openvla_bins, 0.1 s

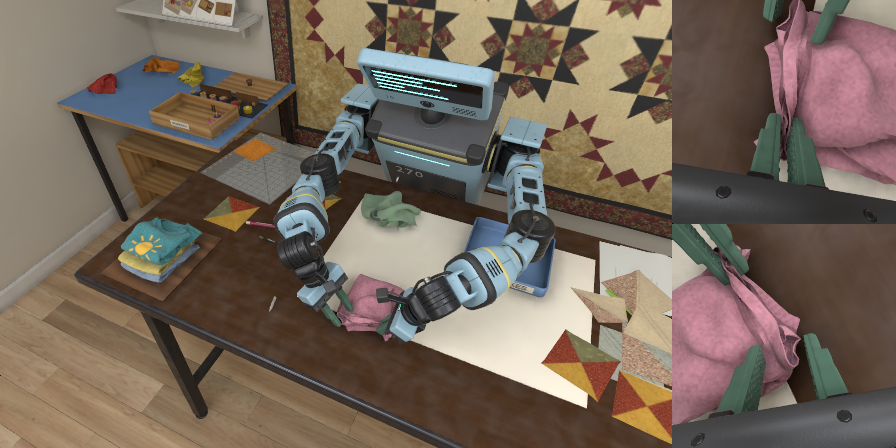R 15 217 1055, 48 77 43, -65 64 -42, 37. L 112 243 1031, -44 45 78, 41 -67 62, 8. Base. Camera 900, -1 -74 -68

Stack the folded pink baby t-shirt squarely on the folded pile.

128 128 128 128 128 128 86 128 128 128 128 128 128 16 128 128 128
